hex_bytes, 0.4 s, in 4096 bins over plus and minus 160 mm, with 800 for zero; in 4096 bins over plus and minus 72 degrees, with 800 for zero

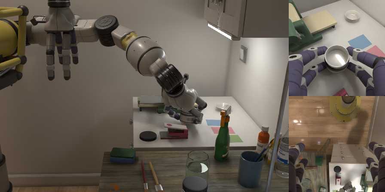R -325 337 1245, 0 100 0, -7 0 100, 202, tips 29 -117 235, 29 116 235, -29 116 235, -29 -116 235. L 221 611 1403, 35 72 60, 86 0 -50, 57, tips 29 41 233, 29 -42 233, -29 -46 234, -29 47 235. Camera 675, 0 35 94, 100 -1 0

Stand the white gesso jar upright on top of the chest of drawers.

80080180080080080000080080080080080080080080080080080080085D8337278A86006FFCA98007EF8058008008008008108018007F3802
